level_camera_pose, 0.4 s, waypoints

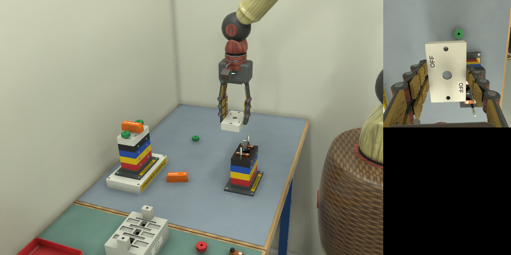R 110 518 1094, -1 100 1, 92 2 -40, 57. Camera 705, -2 45 89, 100 5 0
R527629523499600501592502460057

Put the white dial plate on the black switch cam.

R533627502500600500592500461047
